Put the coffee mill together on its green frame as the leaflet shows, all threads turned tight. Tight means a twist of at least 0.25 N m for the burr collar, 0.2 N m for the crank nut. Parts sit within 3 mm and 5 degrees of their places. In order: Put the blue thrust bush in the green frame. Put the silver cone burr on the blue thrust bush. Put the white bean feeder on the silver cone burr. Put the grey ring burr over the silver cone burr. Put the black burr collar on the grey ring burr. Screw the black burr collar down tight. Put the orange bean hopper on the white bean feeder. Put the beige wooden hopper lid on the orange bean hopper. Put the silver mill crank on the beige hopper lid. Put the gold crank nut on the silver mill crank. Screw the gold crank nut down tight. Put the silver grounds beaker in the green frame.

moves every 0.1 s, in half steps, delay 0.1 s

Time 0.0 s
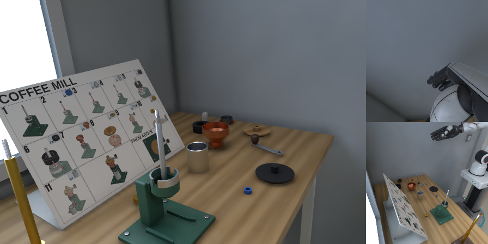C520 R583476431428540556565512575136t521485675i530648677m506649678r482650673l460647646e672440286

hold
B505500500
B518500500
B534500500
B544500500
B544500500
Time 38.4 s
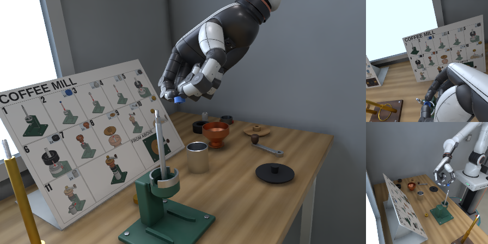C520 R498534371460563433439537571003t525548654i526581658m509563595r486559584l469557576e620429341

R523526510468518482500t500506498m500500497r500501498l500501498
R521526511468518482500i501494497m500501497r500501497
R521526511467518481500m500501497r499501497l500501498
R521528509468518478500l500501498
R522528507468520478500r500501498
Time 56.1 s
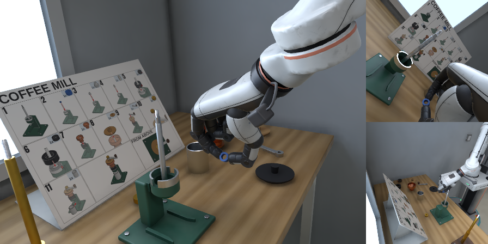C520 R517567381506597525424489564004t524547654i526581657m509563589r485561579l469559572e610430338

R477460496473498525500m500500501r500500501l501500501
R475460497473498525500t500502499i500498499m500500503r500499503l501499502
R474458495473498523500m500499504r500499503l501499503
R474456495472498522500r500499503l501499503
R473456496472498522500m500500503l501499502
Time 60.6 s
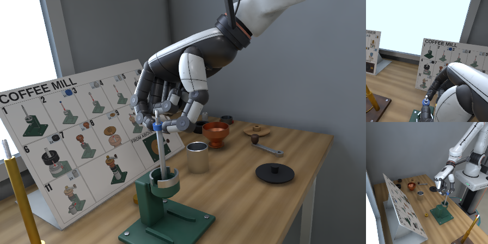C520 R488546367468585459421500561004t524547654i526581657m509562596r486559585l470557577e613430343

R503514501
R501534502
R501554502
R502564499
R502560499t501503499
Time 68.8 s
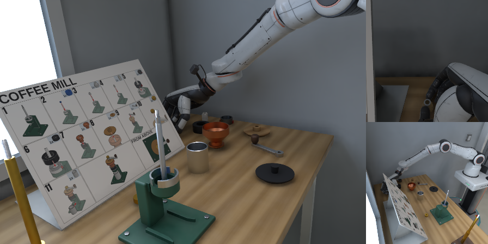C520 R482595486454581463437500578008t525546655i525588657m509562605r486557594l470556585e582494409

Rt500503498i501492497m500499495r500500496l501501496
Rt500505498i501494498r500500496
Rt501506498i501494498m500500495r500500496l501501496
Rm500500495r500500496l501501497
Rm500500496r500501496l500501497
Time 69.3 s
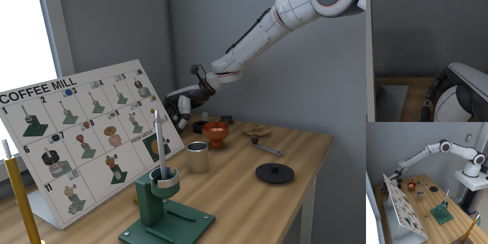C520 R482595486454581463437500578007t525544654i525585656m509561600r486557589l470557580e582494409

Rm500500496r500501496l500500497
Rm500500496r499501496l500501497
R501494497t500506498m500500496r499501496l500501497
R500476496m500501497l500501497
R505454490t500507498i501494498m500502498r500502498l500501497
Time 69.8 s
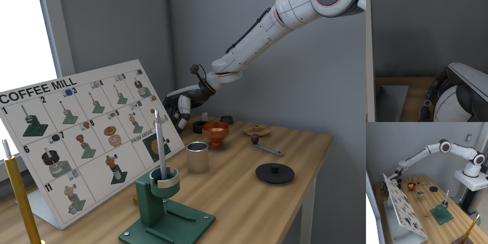C520 R482594486454581463437500578007t525545654i525585656m509561592r486558582l469559575e582494409

R515430473i501496499m500502498r500502498
R525418454t500503500i501497500m500502498
R530424444500496500500t499499502i499500502m499499515r500497514l501496512
R520460462t499502502i499498502r500497514
R506490487t500503502i500497502
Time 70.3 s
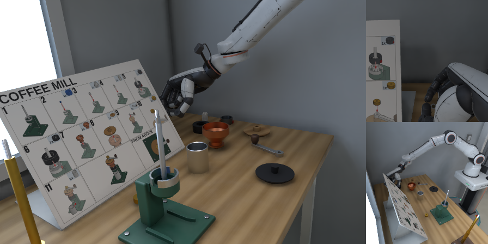C520 R486577478453581464438499578000t525552653i527578655m509562593r486559583l469558575e587474402

Rt500505500i501495500m500501504
Rt500505500
Rt500504500
R502502506t500495500i499507500
R503512520502500499500t500489501i498513499
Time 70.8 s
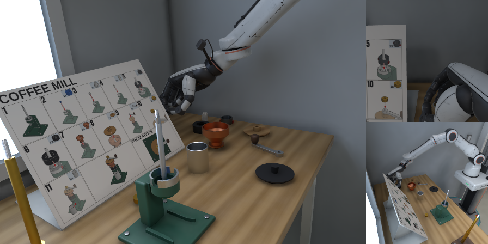C520 R487576476454581463437500577000t525557655i527575657m509562605r486557594l470555584e587473401

R506524538503502497500t500484501i498517500
R507534553t499483501i498517500
R509536557502502499500i498511500
R507530547504502499500
R504516528t500498499
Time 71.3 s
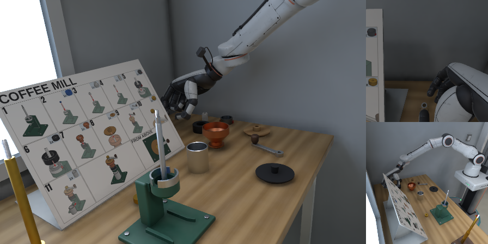C520 R488584487456582464437501578022t524536656i524597657m509562606r486557594l470556584e586484407

R502504512
R501498502t500500499
hold
hold
hold
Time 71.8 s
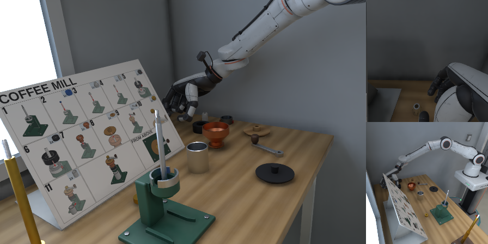C520 R489586491456583465437500578025t524534655i524599657m509562606r486557594l470556584e586489409

hold
hold
R500496496
hold
R499498498
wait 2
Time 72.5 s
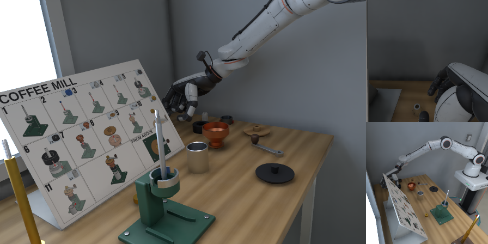C520 R489586491456583465438500578025t524534655i524599657m509562606r486557594l470556584e586488409

R491506488
R479516480
R474528476499498498500
R477534479
R486536486
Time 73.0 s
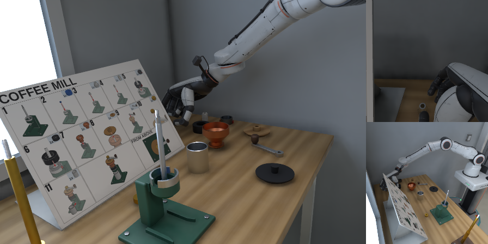C520 R485590488457583465437500578025t524534655i524599657m509562606r486557594l470556584e584490408

R495530493
R501516497
hold
hold
Rt500503500i500498500
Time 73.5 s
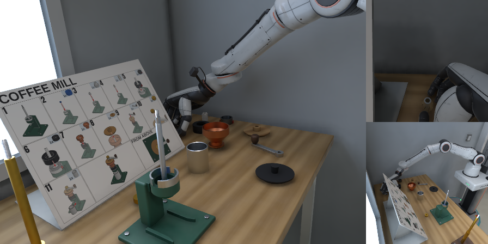C520 R483597486457583464437500578025t524534655i524599657m509562606r486557594l470556584e582494409

Rt501506500i501495500
Ri501495500
Ri500495500
Ri500495500
Rt500501500i501495500
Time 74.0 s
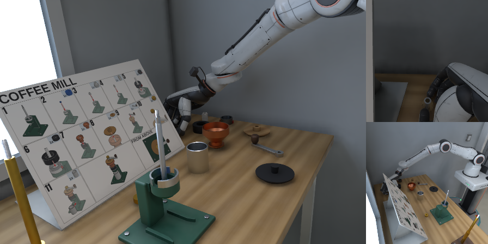C520 R483597486457583465437500578016t524540655i524593657m509562605r486557594l470556584e582494409

Rt500502500i501495500
Rt500503500i501495500
Rt500504500i500495500
Rt500504500i500494500
Rt500500499i500498499
Rt500503498i501496497m500500498r500500498l501500499
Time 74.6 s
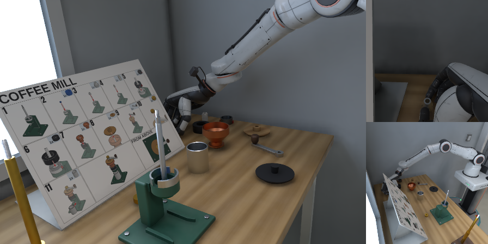C520 R483596486457583465437500578010t524543655i525586658m509562605r486557594l470556584e582494409

Rt500506497i501493496m500499495r500500496l501501496
Rt501507497r500500496
Rt501509497i501492496m500500495r500500496l501501496
Rm500500495r500500496l501501497
Rr500501496l501501497
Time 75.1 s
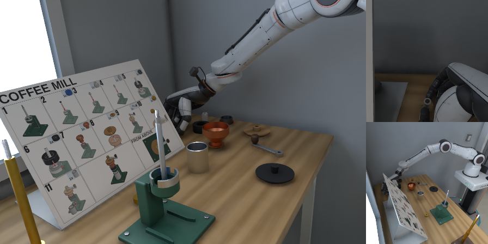C520 R483597486457583464437501578010t525543655i525586657m509561601r486557590l470556580e582494409

Rm500500496r500501496l500501497
Rm500500496r500501496l500500497
Rm500500496r500501496l500501497
R501482497m500501496r499501496l500501497
R504460494
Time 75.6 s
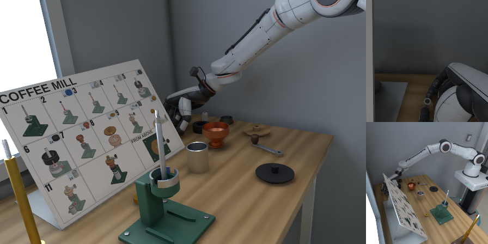C520 R483597486457583464437501578010t525543655i525586657m509561593r486558583l470558575e582494409

R511434479m500502498r499502498l500501498
R521422460
R529416442500498500500
R537422430499496498500
R540424425499494498500
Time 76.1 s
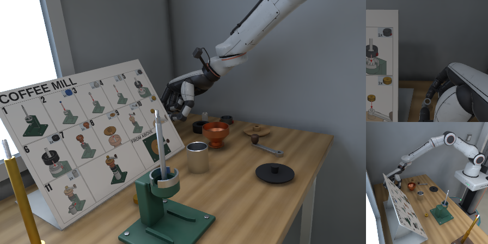C520 R487580479456583465437499578011t525543655i525586657m509564590r485560580l469560572e586475402

R540424425497494499500
R539426423497494499500
R536428422497492499500
R530430418497492499500
R527434415497492499500
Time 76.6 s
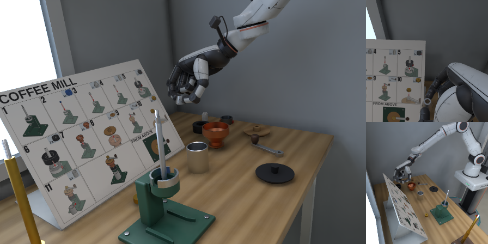C520 R497560458457583465435499576011t525543655i525586657m509564590r485560580l469560572e596451385

R520440407497492499500
R511446401497492499500
R504454400497492499500
R497460398497490499500
R491468394497490499500
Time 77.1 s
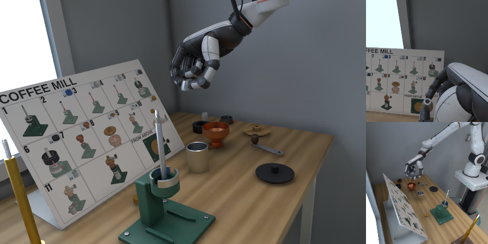C520 R501544433458583463432499573011t525543655i525586657m509564590r485560580l469560572e605437365

R484474392499490498500
R481478394499490498500
R478480393497490499500
R477480395498490501500
R477480395498492501500
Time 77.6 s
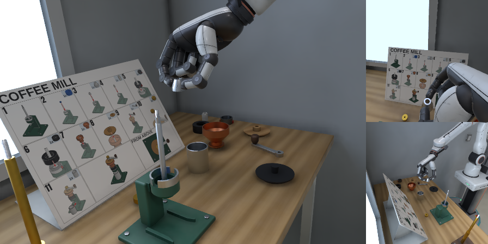C520 R496537404462583460427500568011t525543655i525586657m509564589r485560580l469560572e612431350

R479482395498492501500
R479482395498492501500
R480482403498492501500
R482486415498492501500
R488498440
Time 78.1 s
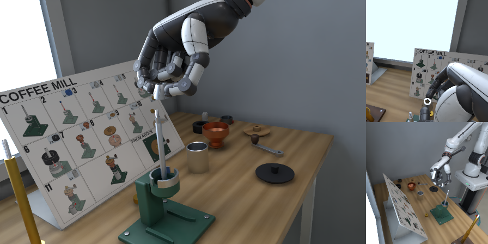C520 R489532375465583457422500563011t525543655i525586657m509564590r485560580l469560572e619429341

R494510468500496500500
R500510489
R501504497
hold
hold
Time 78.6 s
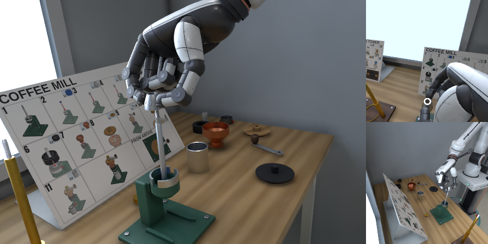C520 R487534366467583456420500561011t525543655i525586657m509564590r485560580l469560572e619429340

hold
hold
R503498503
hold
hold
hold
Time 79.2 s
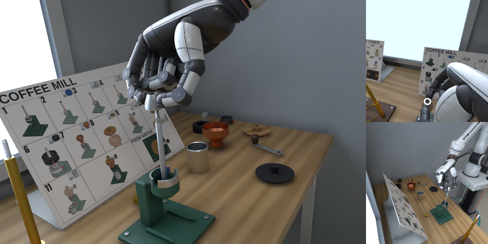C520 R487534366467583456420500560011t525543655i525586657m509564590r485560580l469560572e618429340

R503500501
R505504502499500503500
R506506504
R505508502
R503508501
R502510499
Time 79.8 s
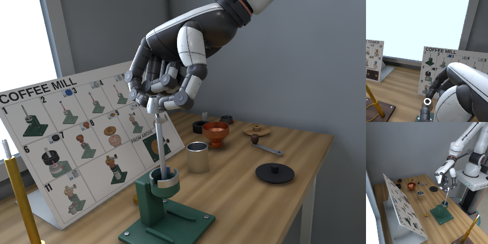C520 R487536367466583455420500560011t525543655i525586657m509564589r485560580l469560572e618429341

R502510499
R502510499
R503508501
R503508501
R502510499t499509496i501492497r500501499
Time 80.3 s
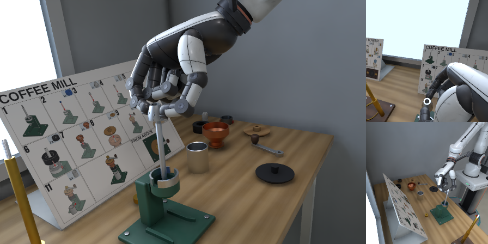C520 R487539367466583455420500560011t525543655i525586657m509564589r485560580l469560572e616429341

R502510499
R502508499
R503508501
R503498501
R502496499
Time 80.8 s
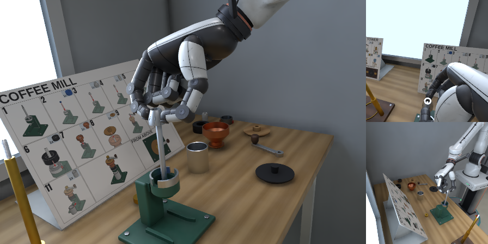C520 R487541367465583455420499561011t524543654i525586657m509564590r486561579l469560572e615430342

hold
hold
hold
hold
R503496501499500498500
R504494500
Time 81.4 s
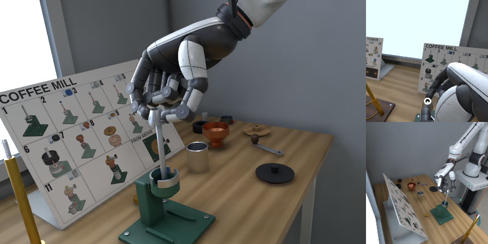C520 R487540366466583455420500561011t523543654i525586657m509564590r486561579l469560572e615430342

hold
Rt502509497
hold
hold
R502500499
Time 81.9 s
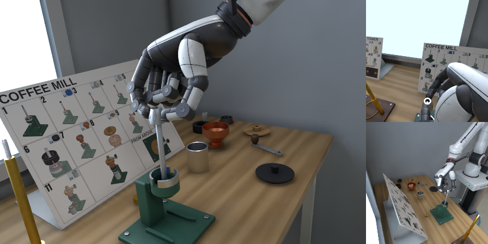C520 R488540366466583455420500561011t523543655i525586657m509564589r486561579l469560572e616430342

R502504499500498500500
R502508499
R503508501
R503508501
R502506499
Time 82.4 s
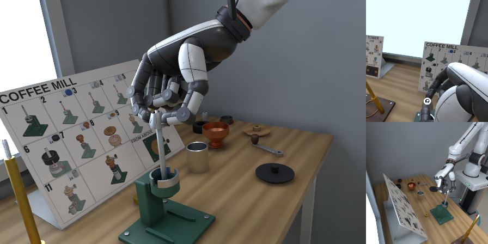C520 R488542366467583455420501560011t523543655i525586657m509564590r486561579l469560572e614430342

R502504499
hold
hold
hold
R503516501
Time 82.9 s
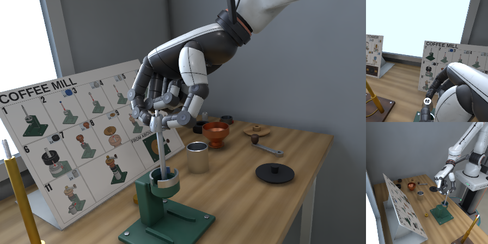C520 R488543366467583455420501560011t523543655i525586657m509564590r486561579l469560572e614430343

R501536502
R500558500501502502500
R502570499
R502566499
R501548502
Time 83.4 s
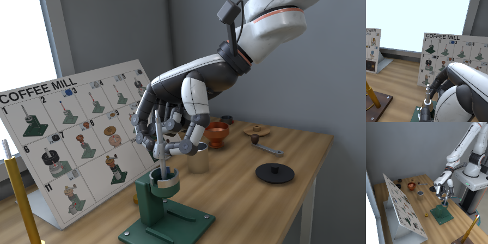C520 R488555366466583455420500560010t523543655i525586657m509564589r486561579l469560572e606432346

R503532501
R502522499t501507497i501494497
R502510499t500502499i500498499
Rt500499500i500501500
R503498501i500502500
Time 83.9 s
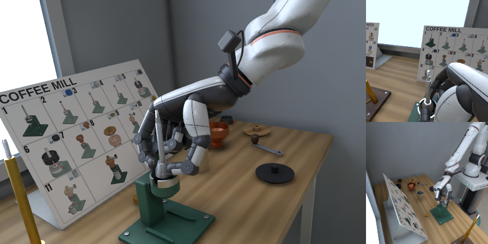C520 R488564366466583456420499560011t524543655i525586657m509564589r486561579l469560572e599434349

Rt500497500i500503500
Rt500494500i499508500m500499507r500498506l501498505
Rt500497500m500498510r500498505l500498504
Rm500498511r500498510l501497508
Rm500500508l500499504
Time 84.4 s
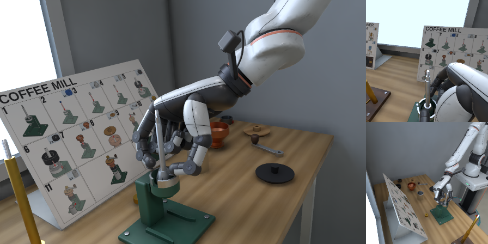C520 R488564367466583456420499561018t523538655i524594657m509562598r486559584l469558576e599434349

Rt501501500i500500499m500500505r500500505
Rr500500503l500500502
Rm500500502r500500503
Rl501500502
Rr500499502l501500502
Rl501500502
R503496501
R511488511l500499502
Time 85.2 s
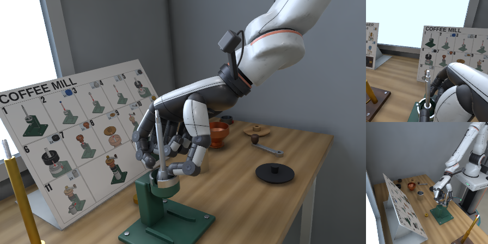C520 R488564367466583456420499561017t524539655i524594656m509561605r486557594l470556583e599434349

R518478525
R531474546501504497500
R538478565500510496500t500499500i500501500
R532490578500520494500l501500500
R523504581501530491500
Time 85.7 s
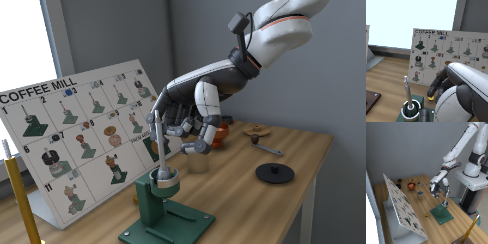C520 R494559378465584458424501565018t524539655i524595656m509562605r486557594l469555585e605432349

R520510585502534489500
R519510583504534488500
R520508585504536488500
R518506581503534490500
R514504565503526492500
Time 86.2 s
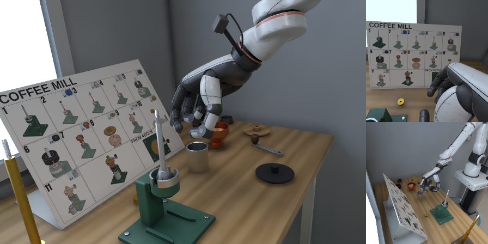C520 R500562402462587470449507585019t524538655i524595656m509562605r486557594l470555585e606433351

R509502546502518495500
R507498534502514495500
R507498534503514497500
R508500533503514497500
R512502549502520493500
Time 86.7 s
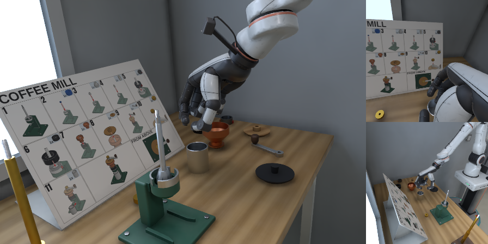C520 R502564414461589477463508593019t524538655i524595656m509562605r486557594l470555585e604434354

R515504572502530493500
R518506585501534491500
R519506589503534490500
R517504590503536492500
R519506587504536494500
